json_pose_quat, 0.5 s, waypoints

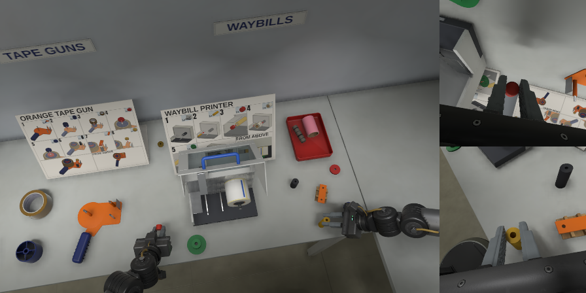R 413 -307 81, 46 58 -67, 79 -62 0, 21. L 611 254 116, 64 -30 -71, 34 94 -9, 20. Camera 300 134 1293, 40 -16 -90, -40 -92 -2
{"right": {"position": [0.413, -0.307, 0.081], "rotation": [0.177, -0.823, -0.400, -0.363], "gripper": 0.021}, "left": {"position": [0.611, 0.254, 0.116], "rotation": [0.368, 0.143, 0.913, -0.105], "gripper": 0.020}}

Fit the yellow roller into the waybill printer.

{"right": {"position": [0.415, -0.298, 0.097], "rotation": [0.185, -0.843, -0.359, -0.356], "gripper": 0.000}, "left": {"position": [0.611, 0.254, 0.117], "gripper": 0.000}}
